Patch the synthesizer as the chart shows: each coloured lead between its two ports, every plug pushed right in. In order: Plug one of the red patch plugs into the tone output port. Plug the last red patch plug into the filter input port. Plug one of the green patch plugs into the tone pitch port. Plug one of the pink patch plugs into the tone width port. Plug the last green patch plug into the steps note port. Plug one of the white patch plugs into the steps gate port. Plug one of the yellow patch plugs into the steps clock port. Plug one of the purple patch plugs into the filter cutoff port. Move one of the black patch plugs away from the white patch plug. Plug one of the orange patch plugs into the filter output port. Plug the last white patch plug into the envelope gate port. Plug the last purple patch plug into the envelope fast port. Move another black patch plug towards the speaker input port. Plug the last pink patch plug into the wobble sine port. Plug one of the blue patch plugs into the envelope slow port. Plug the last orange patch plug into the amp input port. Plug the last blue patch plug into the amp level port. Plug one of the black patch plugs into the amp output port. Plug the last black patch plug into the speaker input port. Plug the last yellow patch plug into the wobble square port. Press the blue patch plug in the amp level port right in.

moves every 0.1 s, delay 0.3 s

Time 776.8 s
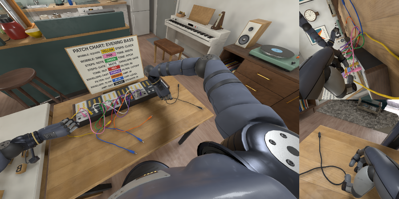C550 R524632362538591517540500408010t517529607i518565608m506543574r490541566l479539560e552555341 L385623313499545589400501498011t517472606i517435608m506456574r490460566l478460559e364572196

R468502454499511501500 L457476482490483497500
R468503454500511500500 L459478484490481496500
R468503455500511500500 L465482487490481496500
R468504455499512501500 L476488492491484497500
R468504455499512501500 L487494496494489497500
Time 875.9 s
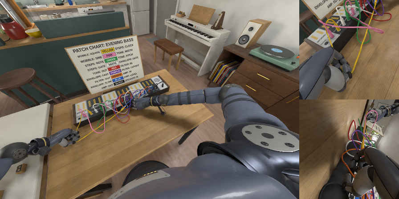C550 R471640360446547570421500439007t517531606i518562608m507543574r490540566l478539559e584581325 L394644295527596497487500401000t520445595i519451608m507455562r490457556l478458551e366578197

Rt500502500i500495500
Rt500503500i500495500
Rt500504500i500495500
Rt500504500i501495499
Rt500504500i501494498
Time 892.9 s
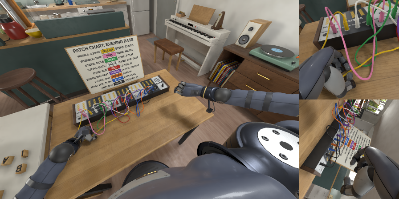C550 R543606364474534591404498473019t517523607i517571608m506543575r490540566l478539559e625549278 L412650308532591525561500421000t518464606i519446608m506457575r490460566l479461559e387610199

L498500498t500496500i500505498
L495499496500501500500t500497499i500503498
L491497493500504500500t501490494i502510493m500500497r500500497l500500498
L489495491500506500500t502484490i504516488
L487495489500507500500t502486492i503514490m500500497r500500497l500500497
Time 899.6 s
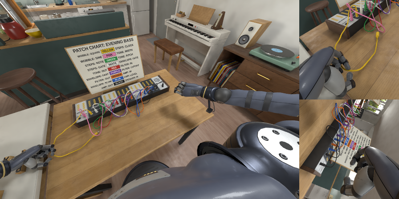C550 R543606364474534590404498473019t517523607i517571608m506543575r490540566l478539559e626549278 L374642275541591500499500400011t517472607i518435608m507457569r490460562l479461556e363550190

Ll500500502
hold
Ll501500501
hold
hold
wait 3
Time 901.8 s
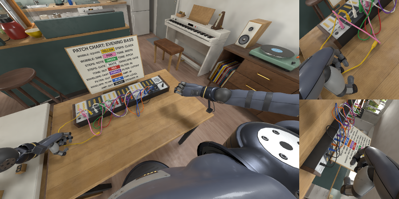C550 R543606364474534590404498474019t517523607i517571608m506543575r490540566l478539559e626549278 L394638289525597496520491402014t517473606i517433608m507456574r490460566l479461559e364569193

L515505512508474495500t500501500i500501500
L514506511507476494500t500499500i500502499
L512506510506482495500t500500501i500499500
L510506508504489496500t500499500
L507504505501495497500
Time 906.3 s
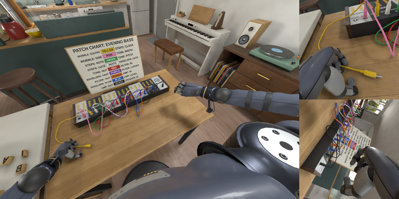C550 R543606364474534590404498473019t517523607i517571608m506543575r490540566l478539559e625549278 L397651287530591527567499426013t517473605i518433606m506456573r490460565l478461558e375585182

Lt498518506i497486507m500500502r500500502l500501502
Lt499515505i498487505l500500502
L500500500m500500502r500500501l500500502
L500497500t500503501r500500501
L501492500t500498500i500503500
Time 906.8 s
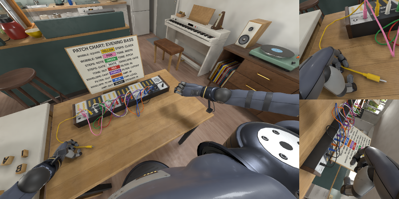C550 R543606364474534590404498473019t517523607i517571608m506543575r490540566l478539559e625549278 L397650287530591527567500426016t517475606i517431608m506456573r490460565l478461558e374585182

L503486503500498500500t500495500i500505500e497496503
L507484506500496500500i500505500l501500500e499503505
L508486508500496500500t500496500
L507490507500496500500t500495497i501506497m500500499r500500499l501500499
L504495504t500500499i500501500m499500500r500500501
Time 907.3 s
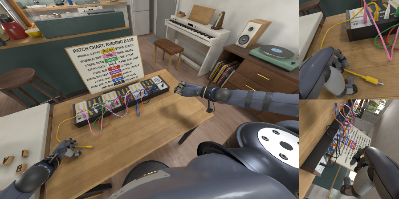C550 R543607364474534590404498474019t517523607i517571608m506543575r490540566l478539559e626549278 L399645289529591528569500428013t517473607i517433608m506457574r490460566l478461560e374584183

Lt500499499i500504499m500500499r500500499
L500500500t500502501i499498501m500500501r500500501
hold
Lt500501501l500500501
L501498500500504500500i500499500
L502497499500510500500
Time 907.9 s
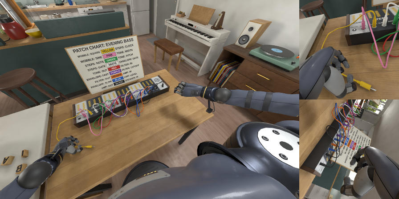C550 R543606364474534590404498473019t517523607i517571608m506543575r490540566l478539559e626549278 L401643291528591529572500430009t517471606i518436607m506457574r490460566l479461559e375588185

L505496497500518500500
L509496496500524500500
L511497495500527500500
L512499494500528500500
L512501495500528499500
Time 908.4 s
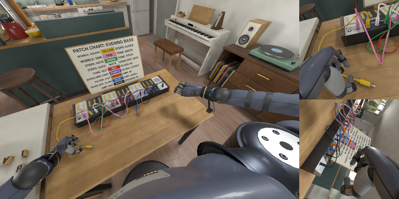C550 R543606364474534590404498473019t517523607i517571608m506543575r490540566l478539559e626549278 L403642289533592522556500417010t517471607i518435607m506457575r490460567l479461560e369577186

L510503496500526499500
L507503497501520500500
L505503498501513500500
L503502499500506499500
L501501500500502499500
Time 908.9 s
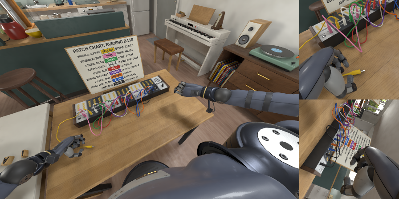C550 R543606364474534590404498474019t517523607i517571608m506543575r490540566l478539559e626549278 L409642286540592503509500400010t517471607i518435607m506457575r490460567l479461560e364568191

hold
hold
L502506503
L504511506
L504515506
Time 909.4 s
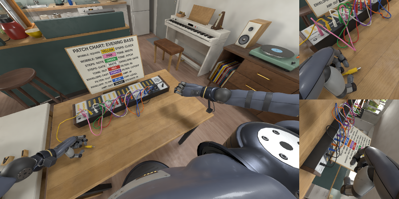C550 R543606364474534590404498474019t517523607i517571608m506543575r490540566l478539559e626549278 L410643286541591500501500400010t517471607i518435607m506457575r490460567l479461560e364568192

L503516505499500501500t500496500i500504501
L502513503t500495500
L500510501i500505500
Li501506500
L500504498500500500500
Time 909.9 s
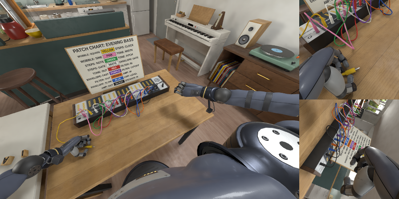C550 R543606364474534590404498473019t517523607i517571608m506543575r490540566l478539559e626549278 L412650288541591500501499400008t517469607i518437608m506457575r490460567l479461560e366577194

Lt500499500i501505500
Lt500499499i500503498r500500499l500500499
Lt501492496i502508495m500500497r500500497l500500498
L500503499t502486492i503513491l501500497
L500499499t502484491i503514491m500500497r500500497
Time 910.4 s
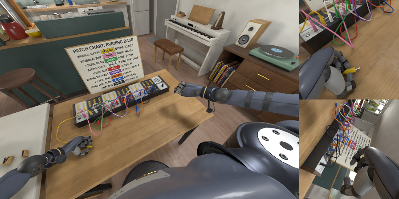C550 R543607364474534590404498473019t517523607i517571608m506543575r490540566l478539559e625549278 L411651289540592501501500400002t518467606i519443608m506457575r490460567l479461560e366578194

L500494500t502483491i503515491m500500497r500500497l501499497
L500486500t501485493i503514493m500500497r500500497
L501480500t500490495i502510495m500500497r500500497l500500498
L500480500t500494497i501507497m500500497r500500497l500500498
L500484500m500500497l500500498
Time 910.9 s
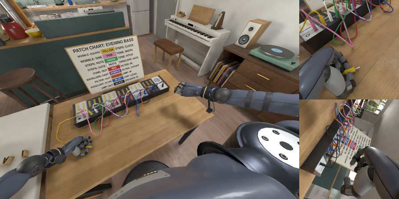C550 R543606364474534590404498473019t517523607i517571608m506543575r490540566l478539559e626549278 L411649288540591500501500400000t518465605i519444607m506457570r490460562l479460556e366576194

L500492500m500500497r500499497l500499498
Lm500500497l500499498
hold
Lm500499498r500499499l500499499
L500499500501501500500
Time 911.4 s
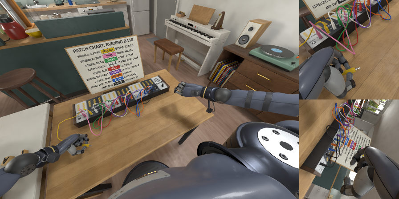C550 R543606364474534590404498473019t517523607i517571608m506543575r490540566l478539559e626549278 L412642288540592500501500400000t518465606i519444608m506456565r490460558l479460553e365572193

L499495500503503503500
L498491500506505506500r499499499
L498487501511509510500
L497484501515512514500
L496483503518513516500
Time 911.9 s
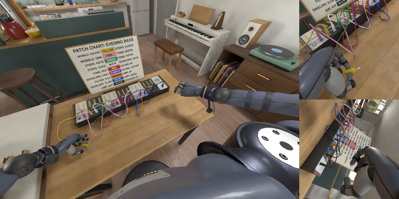C550 R543606364474534590404498473019t517523607i517571608m506543575r490540566l478539559e626549278 L411640288536593503496504400000t518465606i519444608m506456563r490458557l478458551e364569193

L495485504519514516500
L493486506519515515500t501492496i502508495m500499500r500499499
L492487507518515515500t501490495i502510494
L492489508517513514500t501488494i502511493
L493491508515512512500t501486492i502513492
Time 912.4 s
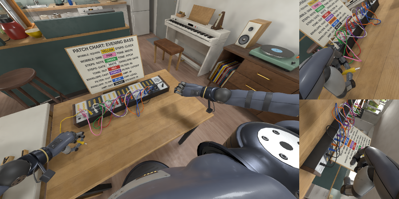C550 R543606364474534591404498473019t517523607i517571608m506543575r490540566l478539559e625549278 L407631291513595529466531411000t518465606i519444608m506455563r490458556l478458551e363560190

L493492509515512511500t502484491i502515490
L491493511515512512500
L491494512515513513500t503487493i500511493m500500499l500500499
L490494514516515514500t502492496i500508496
L489495515517516515500t502493496i501506497
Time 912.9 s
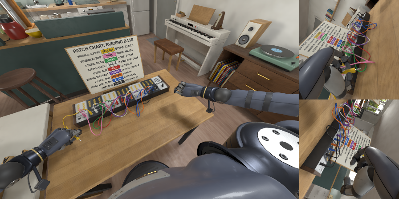C550 R543606364474534590404498473019t517523607i517571608m506543575r490540566l478539559e625549278 L403626297500583555438543435000t517465606i520445607m506455563r490457556l478458551e363557191

L489497516517516516500i501506497
L489499518517516517500t501492496i501507496
L488500520516517517500t501493496e498515516
L489501521515517517500
L489502521514517518500m500500501
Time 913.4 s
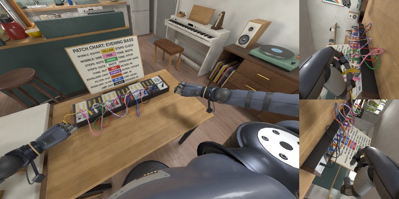C550 R543606364474534590404498473019t517523607i517571608m506543575r490540566l478539559e625549278 L397623307499561579411536471001t518465606i519444607m506455562r490457555l478458550e362564195

L489505522512517518500
L489507525510514516500
L490509527507511512500
L492508524504506507500
L494506518502501503500
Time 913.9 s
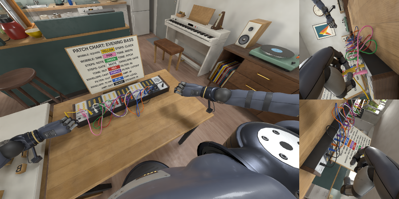C550 R543606364474534590404498473019t517523607i517571608m506543575r490540566l478539559e626549278 L391624320510541591401507508001t518465606i519444607m506455563r490457555l478458550e362573208

L497503509
hold
hold
hold
L502501501
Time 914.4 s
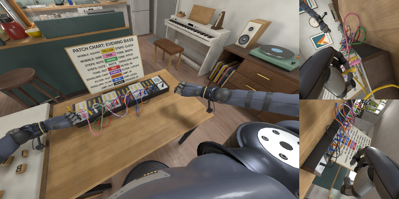C550 R543606364474534590404498474019t517523607i517571608m506543575r490540566l478539559e626549278 L388626328512538592401500513001t518465606i519444607m506455563r490457555l478458550e363578216

L503501502501499500500
L502502501
L501504500500500500500
L500505500
L500505500
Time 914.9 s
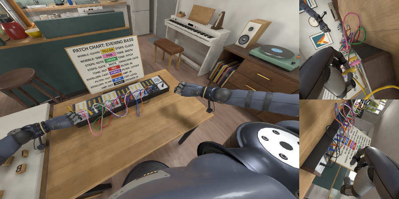C550 R543606364474534590404498473019t517523607i517571608m506543575r490540566l478539559e626549278 L389627328511537592401500512001t518465606i519444607m506455563r490457555l478458550e363578215

L500504500
L500505500
Lt501491496i502509495l501500501
Lt501489495i502510494
Lt502488494i503512493
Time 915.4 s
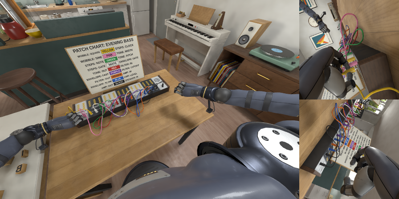C550 R543606364474534591404498473019t517523607i517571608m506543575r490540566l478539559e625549278 L389629329512537592401500512001t518465605i519444607m506455563r490457555l478458550e363580216

Lt503486492i503514492
L499503500t503483491i503516490
L499500500
L499496500t503482490i503517490
L500494500t503484491i503515491
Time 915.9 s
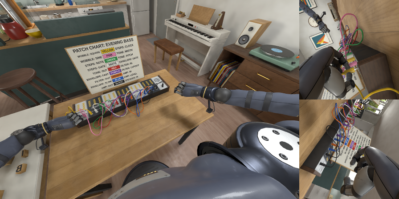C550 R543606364474534591404498473019t517523607i517571608m506543575r490540566l478539559e625549278 L389629329512537592401500512000t517465605i519444607m506455563r490457556l478458551e363580216

L500495500t502489494i501511494m500500499l500500499
L500497500t502492496i501508496
hold
hold
Ll500500501
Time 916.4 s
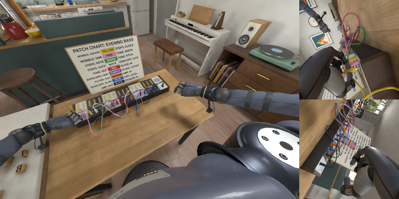C550 R543606364474534591404498473019t517523607i517571608m506543575r490540566l478539559e625549278 L389627329512537592401500512000t518465606i522445608m506455562r490457555l478458550e363579216

hold
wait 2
L499501499
L499502499
L499503499
L500504499
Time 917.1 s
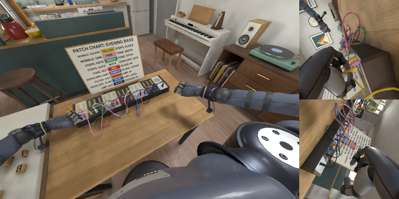C550 R543606364474534590404498473019t517523607i517571608m506543575r490540566l478539559e626549278 L389627328512537592401500512001t518465606i519444608m506455562r490457555l477458551e363579216

L500504500
L500505500
hold
hold
Lm500500501l501500500
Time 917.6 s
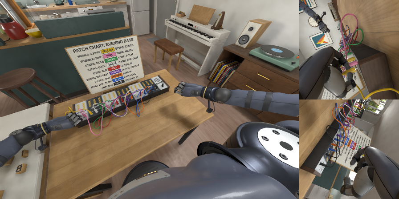C550 R543606364474534590404498473019t517523607i517571608m506543575r490540566l478539559e626549278 L389629328512537592401500512001t518465606i519444608m506455562r490457555l477458551e364580216

Lt501491496i502509495
Lt502488494i503511493
L499503499t502486493i503513492
L498506499t502484491i503514490
L498508499t503483490i504516490
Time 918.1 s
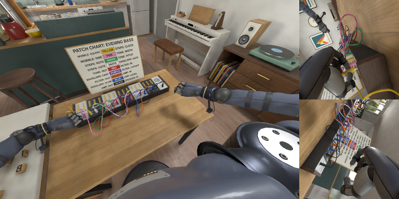C550 R543606364474534590404498473019t517523607i517571608m506543575r490540566l478539559e625549278 L389630328512537592401500512001t518465606i519444608m506455563r490457555l478458551e364580216

L497510499t503482490i504517489
L496510499
L496511499
L495511500
L494511500
